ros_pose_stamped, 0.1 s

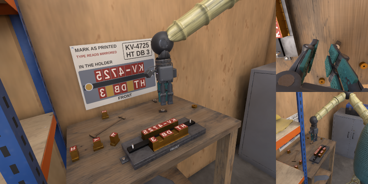R 674 -72 86, -1 0 -100, 95 -33 -1, 28. Base. Camera 210 240 316, 88 -36 -32, -41 -91 -11
pose: {position: {x: 0.6737, y: -0.0723, z: 0.0859}, orientation: {x: -0.814, y: -0.581, z: 0.004, w: 0.004}}
gripper: {position: 0.0276}
base: {forward: 0.0000, left: 0.0000, turn_left: 0.000}

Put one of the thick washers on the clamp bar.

pose: {position: {x: 0.7147, y: -0.0722, z: 0.0743}, orientation: {x: -0.848, y: -0.530, z: -0.001, w: 0.003}}
base: {forward: 0.0001, left: 0.0000, turn_left: 0.000}
